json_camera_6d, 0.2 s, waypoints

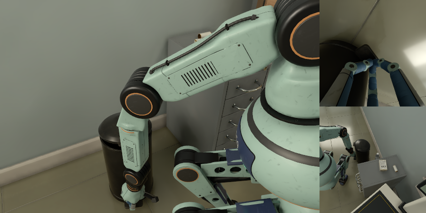R -117 396 1042, -16 70 70, -78 34 -52, 0, tips 0 -7 146, 6 4 146, -7 4 147. Camera 1005, 0 -79 -61
{"arm": {"position": [-0.117, 0.396, 1.042], "rotation": [0.601, 0.631, -0.491, -0.783, 0.343, -0.519], "gripper": 0.000, "thumb": [0.000, -0.007, 0.146], "index": [0.006, 0.004, 0.146], "middle": [-0.007, 0.004, 0.147]}}

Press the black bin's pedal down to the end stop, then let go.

{"arm": {"position": [-0.116, 0.413, 1.054], "rotation": [0.603, 0.624, -0.497, -0.782, 0.341, -0.521], "gripper": 0.020, "thumb": [0.000, 0.015, 0.133], "index": [-0.022, -0.013, 0.124], "middle": [0.022, -0.013, 0.124]}}
